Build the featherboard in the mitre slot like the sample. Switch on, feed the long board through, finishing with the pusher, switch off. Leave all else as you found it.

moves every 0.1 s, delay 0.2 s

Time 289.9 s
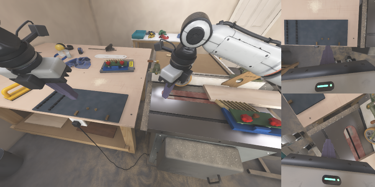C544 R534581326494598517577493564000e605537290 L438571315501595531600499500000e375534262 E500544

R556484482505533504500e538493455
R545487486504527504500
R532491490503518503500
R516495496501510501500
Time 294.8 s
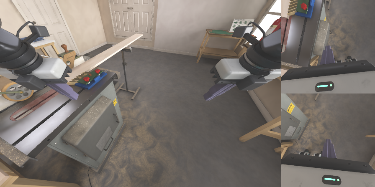C544 R568571315500595531600500500000e630536264 L438571315500595531600499500000e375534262 E500544

B520500494
B527500493
B533500492
B538500490
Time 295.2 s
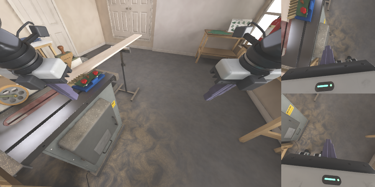C544 R568571315500595531600500500000e630536264 L438571315500595531600499500000e375534262 E500544

B542499488
B547499487
B552499486
B556499484
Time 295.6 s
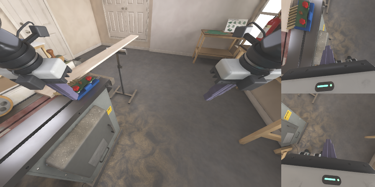C544 R568571315500595531600500500000e630536262 L438571315500595531600499500000e374534259 E500544

B560499483
B563499483
B566499482
B568499481
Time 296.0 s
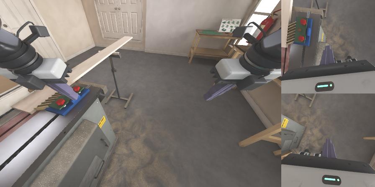C544 R568571315500595531600500500000e630536264 L438571315500595531600499500000e375534262 E500544

B570499481
B572499481
B573499480
B572499480
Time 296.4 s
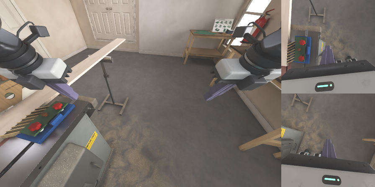C544 R568571315500595531600500500000e630536261 L438571315500595531600499500000e374534257 E500544

B572498481
B571498481
B570499481
B568499481
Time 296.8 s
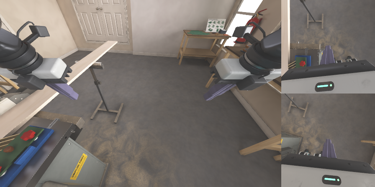C544 R568571315500595531600500500000e630536264 L438571315500595531600499500000e375534262 E500544

B566499482
B563499483
B560499484
B556499484
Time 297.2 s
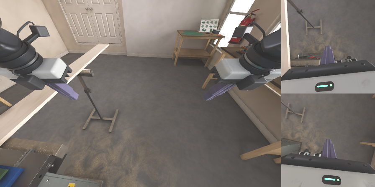C544 R568571315500595531600500500000e630535261 L438571315500595531600499500000e374534258 E500544

B551499485
B547500487
B542500489
B537500490
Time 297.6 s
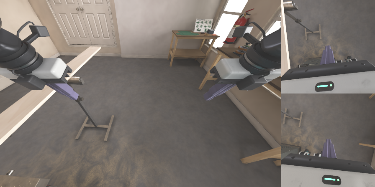C544 R568571315500595531600500500000e630535261 L438571315500595531600499500000e374534259 E500544

B532500491
B526500493
B520499495
B514500496
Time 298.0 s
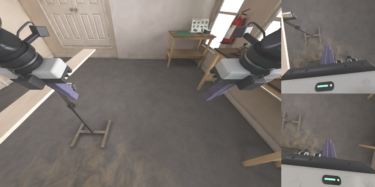C544 R568571315500595531600500500000e630535262 L438571315500595531600499500000e374534260 E500544

B508500498
hold
hold
hold
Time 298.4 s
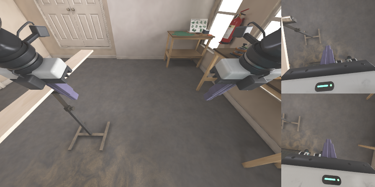C544 R568571315500595531600500500000e630535263 L438571315500595531600499500000e375534262 E500544

hold
hold
B500500501
B501500505
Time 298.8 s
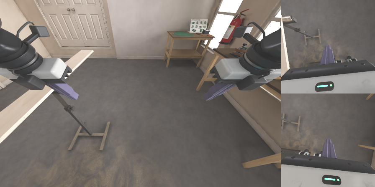C544 R568571315500595531600500500000e630536264 L438571315500595531600499500000e375534262 E500544

B502500511
B503500517
B504500524
R499500500 B505500530
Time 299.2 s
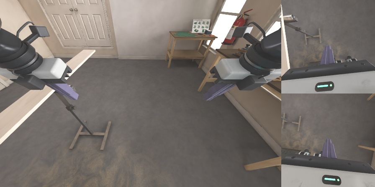C544 R568571315500595531600500500000e630536264 L438571315500595531600499500000e374534262 E500544

L499500500 B506500536
B508500542
B509501547
B509501552
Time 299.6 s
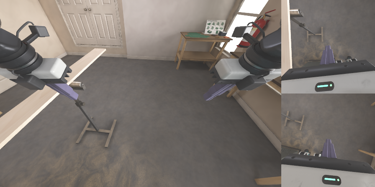C544 R568571315500595531600500500000e631536261 L437571315500595531600499500000e375534264 E500544

B510501557
L499500499 B511500562
R500500501 B511500566
B512501570
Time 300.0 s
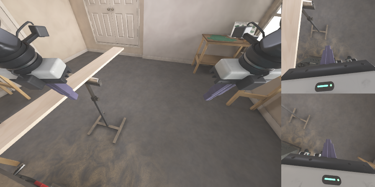C544 R568571315500595531600500500000e630536264 L437571315500595531600499500000e374534262 E500544

R499500500 B513501573
B513501576
B513501579
L500500499 B514501581
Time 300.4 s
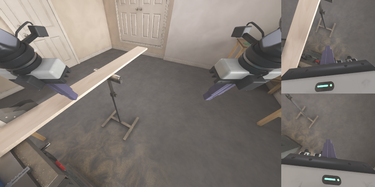C544 R568571315500595531600500500000e630536264 L437571315500595531600499500000e374534262 E500544

B514501582
B515501583
B515501584
B514501584
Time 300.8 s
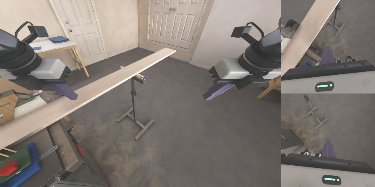C544 R567571315500595531600500500000e630536264 L437571315500595531600499500000e374534262 E500544

B514501583
B514501582
B514501581
B514501579
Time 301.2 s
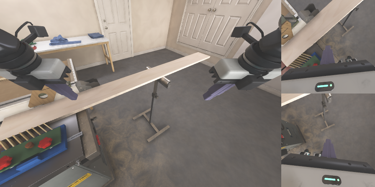C544 R567571315500595531600500500000e631536259 L437571315501595531600499500000e376534265 E500544

B514501577
B513501574
B512501570
B511501566
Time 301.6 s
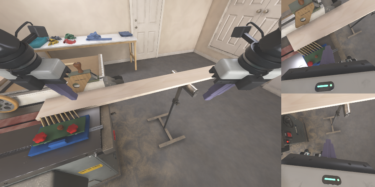C544 R567571315500595530600500500000e631536260 L437571315501595531600499500000e376534265 E500544

B511501563
B510501558
B509500553
L501500500 B508500548
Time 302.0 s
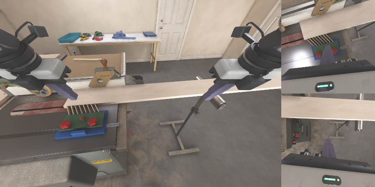C544 R567571315500595531600500500000e631536261 L437571315501595531600499500000e375534264 E500544

B508500543
B507500537
R501500500 B505500531
B504500525
